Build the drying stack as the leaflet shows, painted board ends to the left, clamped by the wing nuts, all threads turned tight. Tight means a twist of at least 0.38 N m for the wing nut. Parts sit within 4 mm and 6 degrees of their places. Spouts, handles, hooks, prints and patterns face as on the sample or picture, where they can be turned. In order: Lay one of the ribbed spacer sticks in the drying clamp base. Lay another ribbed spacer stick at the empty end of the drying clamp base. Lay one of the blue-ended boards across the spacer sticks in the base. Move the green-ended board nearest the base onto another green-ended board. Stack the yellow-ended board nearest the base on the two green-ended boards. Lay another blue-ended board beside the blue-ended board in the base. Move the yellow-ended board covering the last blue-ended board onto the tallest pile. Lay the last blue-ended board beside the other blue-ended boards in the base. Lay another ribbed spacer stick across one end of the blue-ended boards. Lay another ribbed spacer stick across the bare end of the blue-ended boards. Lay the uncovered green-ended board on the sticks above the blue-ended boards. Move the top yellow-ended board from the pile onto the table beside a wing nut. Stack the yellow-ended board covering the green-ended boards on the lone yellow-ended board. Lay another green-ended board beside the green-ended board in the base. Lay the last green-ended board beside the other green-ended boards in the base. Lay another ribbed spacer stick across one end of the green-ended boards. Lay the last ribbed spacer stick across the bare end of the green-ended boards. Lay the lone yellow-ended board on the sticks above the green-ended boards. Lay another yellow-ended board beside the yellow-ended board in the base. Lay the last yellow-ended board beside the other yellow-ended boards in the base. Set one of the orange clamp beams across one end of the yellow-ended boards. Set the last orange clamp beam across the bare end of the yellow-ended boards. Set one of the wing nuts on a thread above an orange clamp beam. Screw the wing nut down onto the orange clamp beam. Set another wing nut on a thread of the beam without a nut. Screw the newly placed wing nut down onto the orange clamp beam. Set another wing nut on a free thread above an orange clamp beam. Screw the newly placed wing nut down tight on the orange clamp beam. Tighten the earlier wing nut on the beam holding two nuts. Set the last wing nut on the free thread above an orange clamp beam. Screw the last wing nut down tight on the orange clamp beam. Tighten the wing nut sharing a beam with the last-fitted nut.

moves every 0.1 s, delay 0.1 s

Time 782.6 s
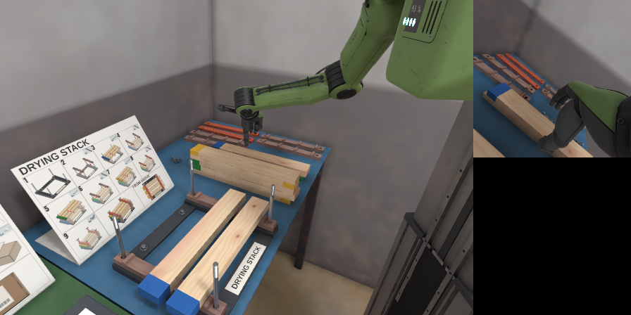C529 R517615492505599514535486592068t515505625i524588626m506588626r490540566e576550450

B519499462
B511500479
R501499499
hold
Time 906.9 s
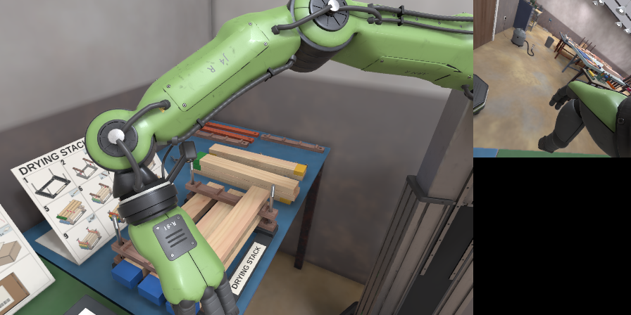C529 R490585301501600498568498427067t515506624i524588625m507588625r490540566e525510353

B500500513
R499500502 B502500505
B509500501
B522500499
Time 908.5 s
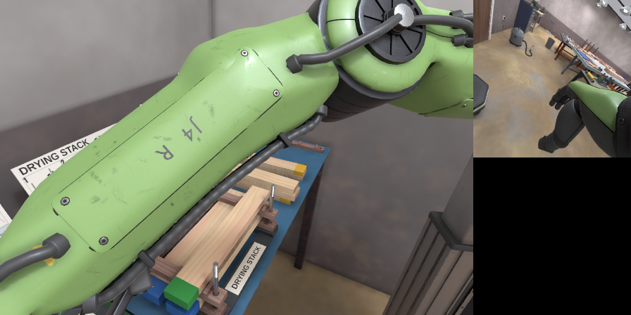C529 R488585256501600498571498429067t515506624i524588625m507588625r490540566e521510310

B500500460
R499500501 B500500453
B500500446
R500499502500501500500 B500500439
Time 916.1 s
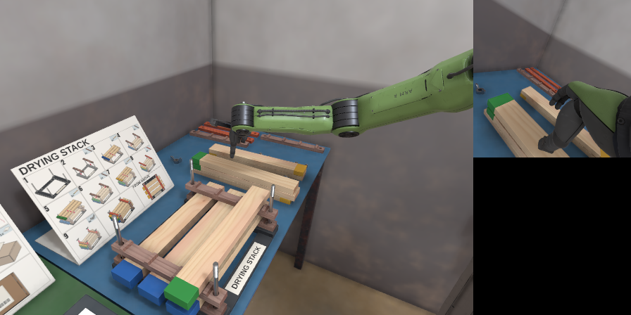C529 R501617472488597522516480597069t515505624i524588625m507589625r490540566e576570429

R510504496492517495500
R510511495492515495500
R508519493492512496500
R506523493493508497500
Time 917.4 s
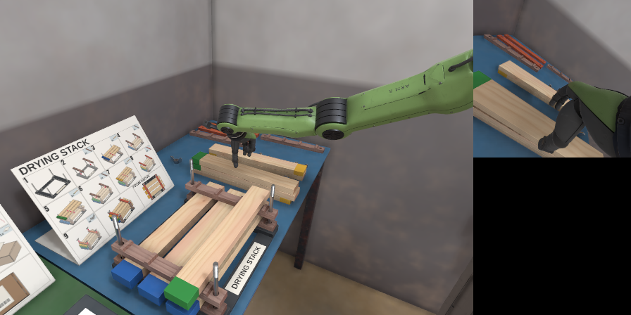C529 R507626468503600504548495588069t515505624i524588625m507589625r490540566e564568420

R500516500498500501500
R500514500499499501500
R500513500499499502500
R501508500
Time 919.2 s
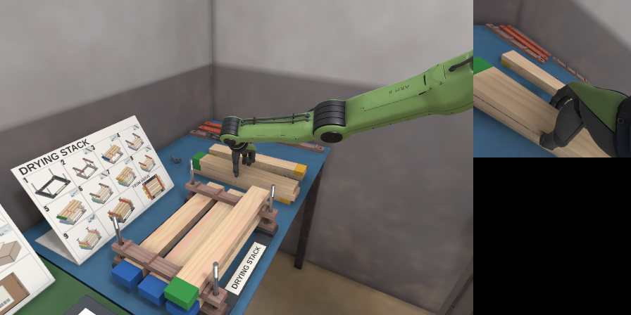C529 R508637468500600500548500588056t515511624i524581626m507581626r490540566e562568417

Rt501515498i499494499m500494498r500500498
Rt502526496i499489499m499489497r500500497
Rt502528495i499487498m499488497
Rt502529495i499485498m499485497r500500497
Rr500500497
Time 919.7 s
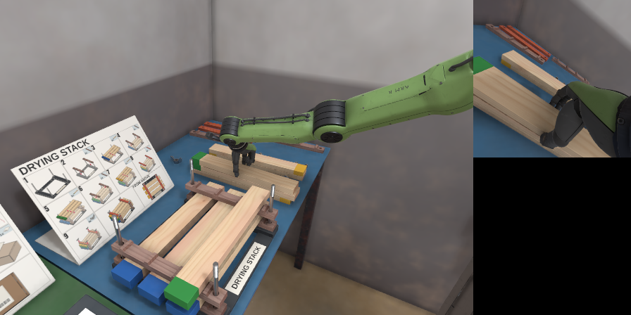C529 R508637468500600500548500588052t515513624i524580625m506580625r490540563e562568417

hold
Rt502529494r500500497
hold
R500494500501500500500
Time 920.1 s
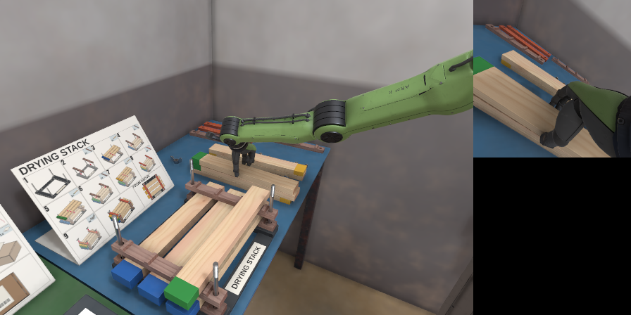C529 R508637468500600500548500588052t515513625i524580625m506580625r490540560e562568417

R500484500502500499500r500501498
R499472500502500498500
R496460501502499498500
R491454501502495499500m500486496r500501499
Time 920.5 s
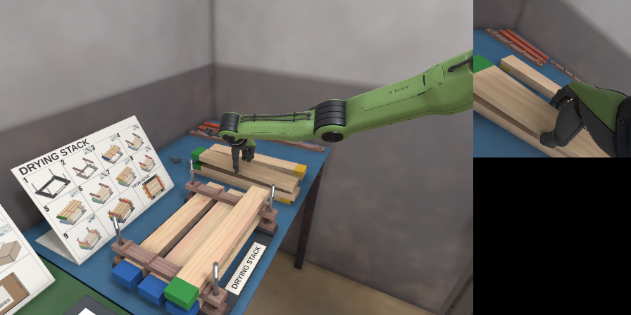C529 R507632468501600502548497588052t515513624i524580625m506580626r490541557e563568419

R485454499502491500500
R481459495501487501500
R478465490500484502500
R476472484500483502500
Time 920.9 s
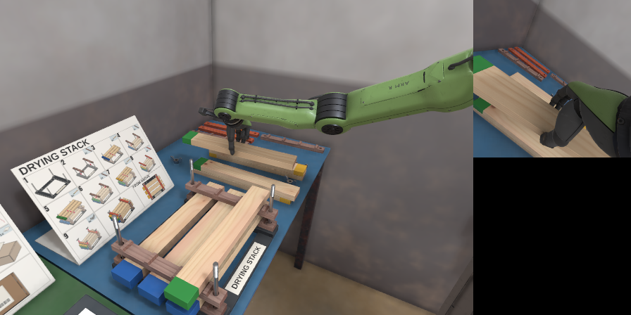C529 R501612468502600505537495593052t515513625i524580625m506580625r490542556e564565423

R476478479499482502500
R477483474499481502500
R477486470499481501500
R479488466499481501500
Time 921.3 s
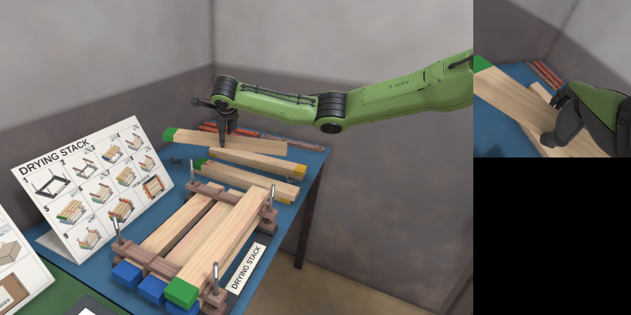C529 R491602460498600505511496599052t515513625i524580625m506580625r490542556e563565422

R480490463499481501500
R482493461499481501500
R483494459499481501500
R485495457499481501500
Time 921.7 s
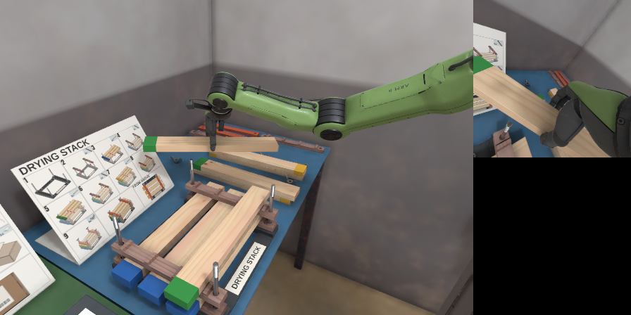C529 R482598444496600502482497598052t515513625i524580625m506580625r490542556e562568418

R487496455499481500500
R490497454499482500500
R492498453499482500500
R495500453499481499500
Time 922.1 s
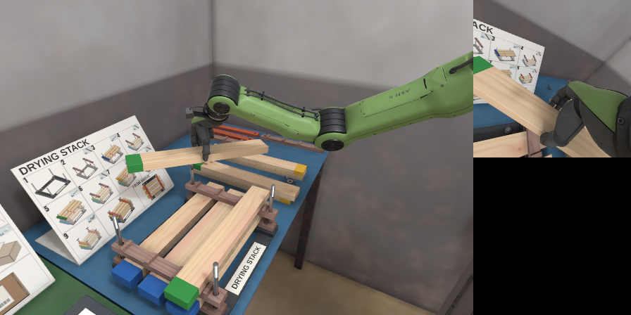C529 R476597426495600499456498590052t515513625i524580625m506580625r490542556e561572411

R497501453500481499500
R500503454500481499500
R503505456500481499500
R505510460501482499500t501529494r500501500
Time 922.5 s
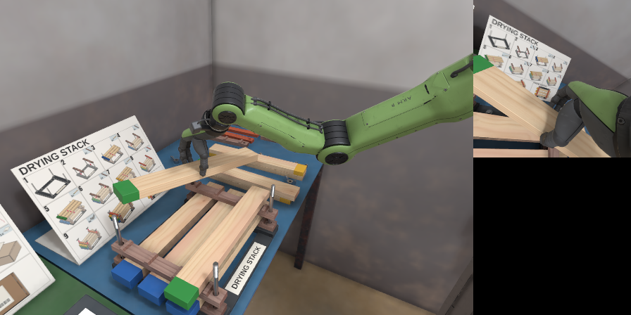C529 R475598406497600498432499573052t515513625i524580625m506580625r490542556e561578404

R506514467501484499500
R506520475501487498500
R506525482501489498500
R507530488501492499500
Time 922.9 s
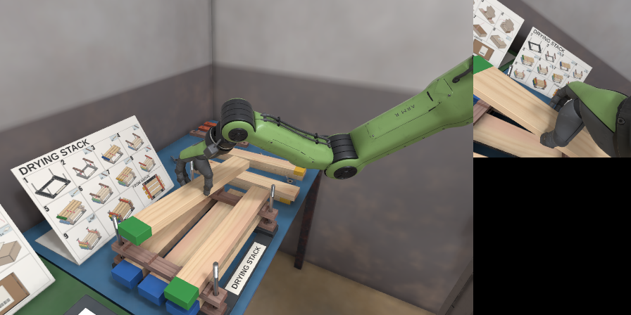C529 R477604392499600500417499555052t515513625i524580625m506580625r490543556e565584398

R506531494500495499500
R504525497
R502511499
R501502500500500500500
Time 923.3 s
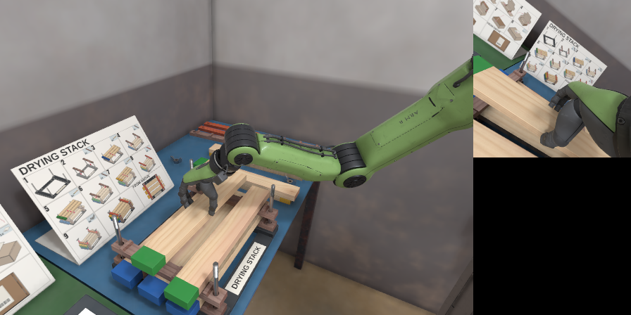C529 R479616389501600501412501548052t514513624i524580625m506580625r490543556e570588396

hold
hold
hold
hold
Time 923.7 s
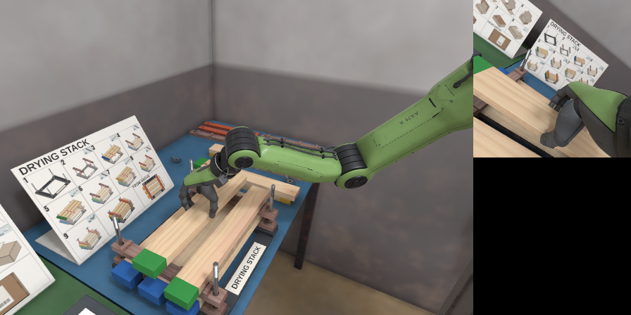C529 R479618389501600500412501548052t514513624i524580625m506580625r490543556e570589396

R500498500
hold
R500498499
hold
hold
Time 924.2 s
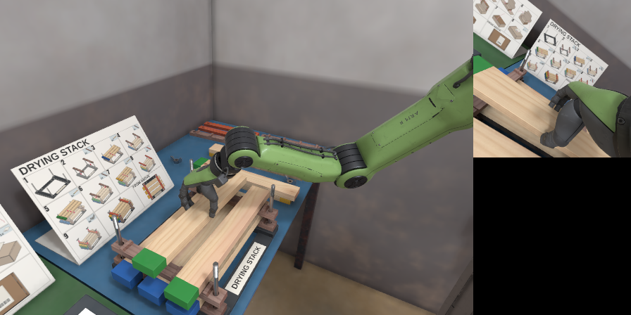C529 R479617389501600500412501548052t514513624i524580625m506580625r490543556e570588396

R500490499
R499480499501500500500
R499472499502500499500
R500470498502500498500
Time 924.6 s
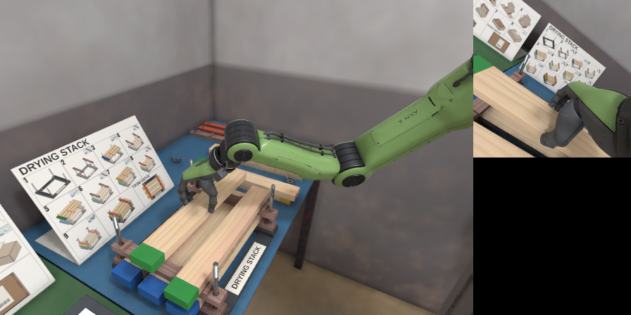C529 R479612389501600501412500548052t514513624i524580625m506580625r490543556e569588396

R500471498
R501477498501500499500
R501486499
hold
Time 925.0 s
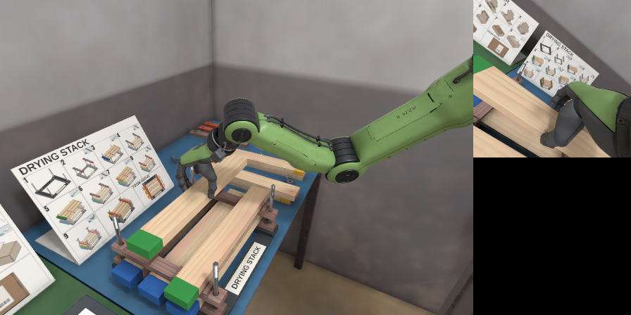C529 R479601388503600503412501548052t514513624i524580625m506580625r490543556e564584396

hold
hold
hold
hold
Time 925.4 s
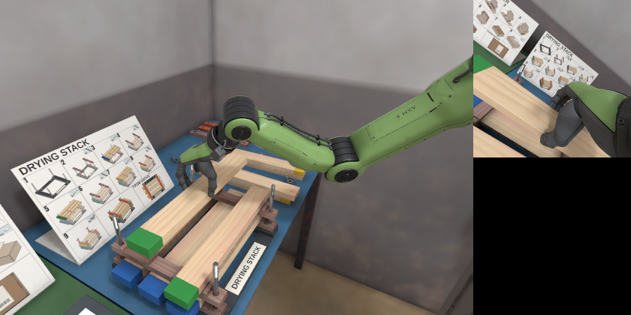C529 R479601388503600503412501548052t514513624i524580625m506580625r490543556e564584395

R501500499
hold
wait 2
R500500500
R500506500e499507500
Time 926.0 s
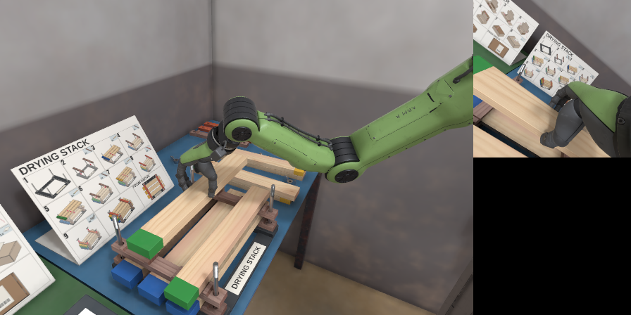C529 R479601388503600503412501548052t514513624i524580625m506580625r490543556e564584395

R501515500e499516500
R501522500t503529494e500522500
R500525500e501523500
R500524499e501522500
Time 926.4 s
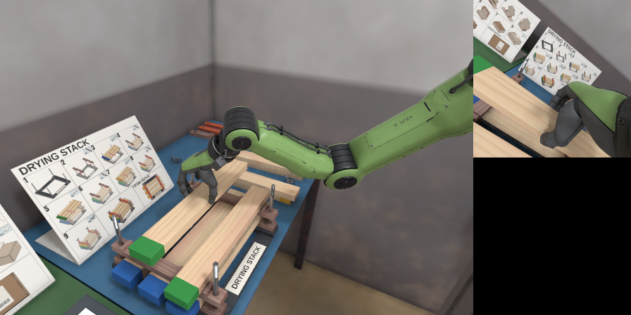C529 R479608388503600503412502548052t515513624i524580625m506580625r490543556e564590396

R500521499e500521499
R500519499e499520500
R500519500e499520500
R501519500e499520500
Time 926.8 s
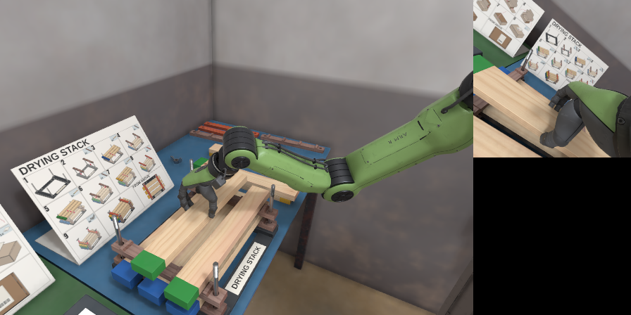C529 R479618388503600503412502547052t515513625i524580625m506580625r490543556e564599395

R501516500e498520500
R500509499e497514499
hold
hold
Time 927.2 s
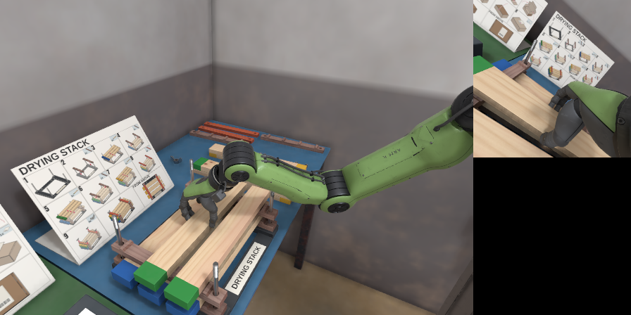C529 R479625388503600503412501548052t515513625i524580625m506580625r490543556e564608395

hold
R501500500
hold
R501500500t501515498i499493499m500493499
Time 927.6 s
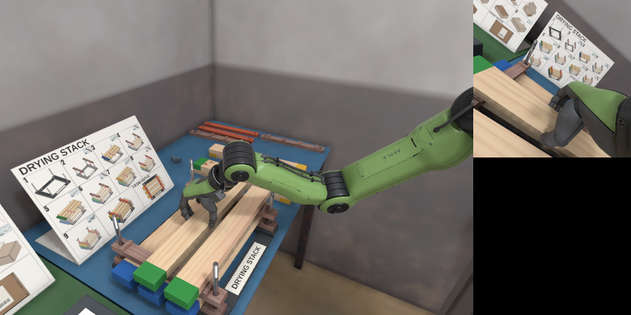C529 R479625388503600503412501548052t515513625i524580625m506580625r490543556e564608395

Rt499500500i500499500m500499500
Rt500499500i500502500m500501500
Rt500498500i500503500m500503500
Rt500498500i500504500m500504500
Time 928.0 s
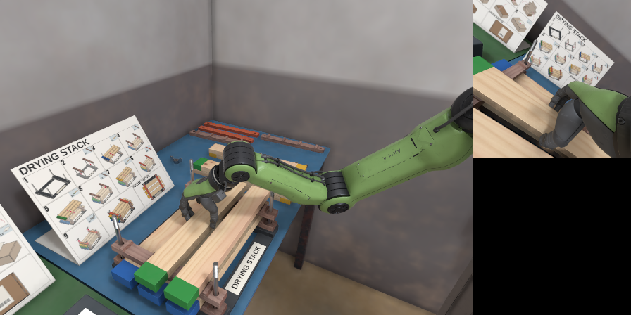C529 R479625388503600503412501548055t515510625i524581625m506580626r490543556e564608396

Rt500494500i500507500m500507500r500499502
Rt500495500i500505500m500505500r500498506
Rt500497500r500497507
Rr500498506
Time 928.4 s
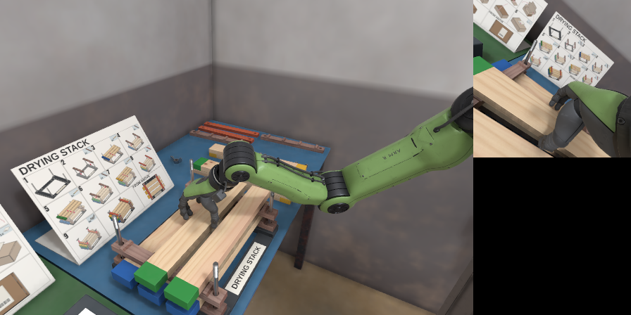C529 R479625388503600503412501548066t515506625i524587625m506587626r490542558e564608396

Rt500500499r500499504
hold
Rt500501500r500500502
hold
hold
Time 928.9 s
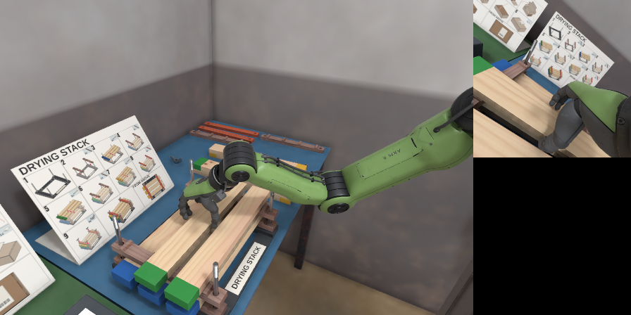C529 R479625388503600503412501548067t515506624i524588625m506587626r490540566e564608396

R500490500
R500480500
R501479504501502500500
R504486509500505499500
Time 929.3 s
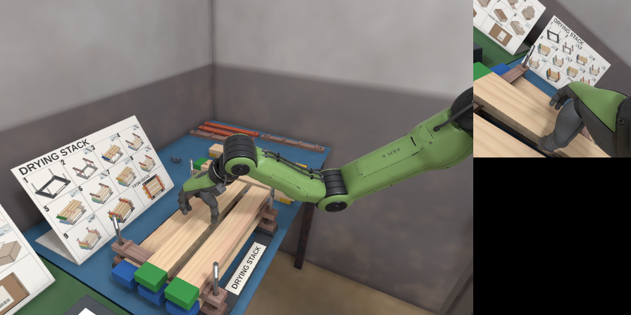C529 R479620388503600503412501548066t515506624i524588625m506587626r490540566e562606395

R507491518500510499500
R510495527500514499500
R512498532500517500500
R512500533500519502500
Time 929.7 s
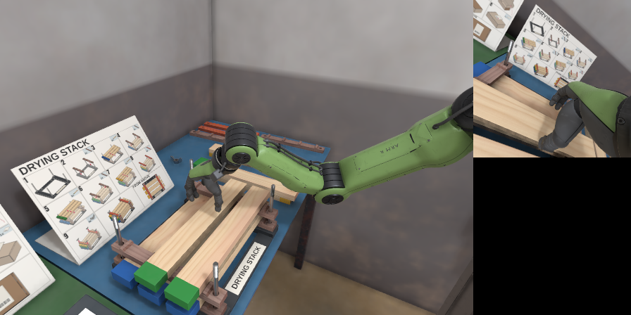C529 R483616397505600503421502562066t515506624i524588625m506587626r490540566e562604400

R512500533500519503500
R511500532501519504500
R510499531501519505500
R510499531501518506500
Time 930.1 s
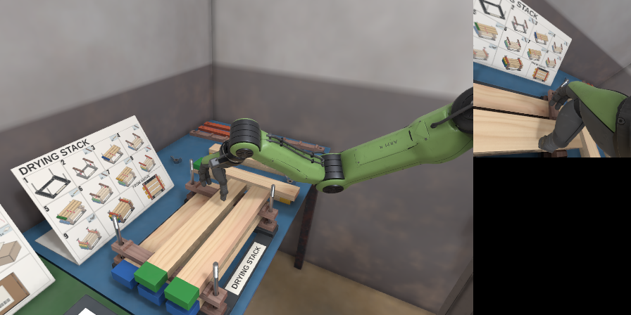C529 R488616411500600502442498582066t515506624i524588625m506587626r490540566e565602409

R510498530501518507500
R510498529502518507500
R509497528502517507500
R509497528502517508500
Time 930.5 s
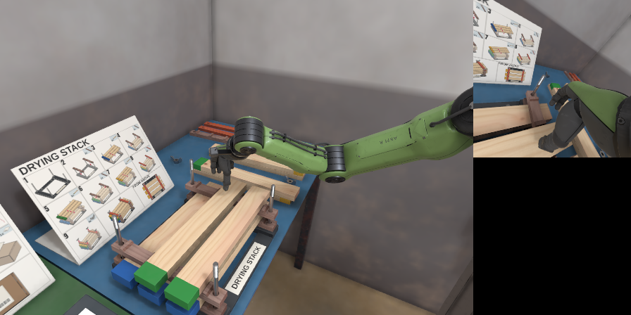C529 R492616423491599506467491594066t515506624i524588625m506587626r490540566e569600417

R510498528502518508500
R510499528502518508500
R511500528503517508500
R512501527503516507500
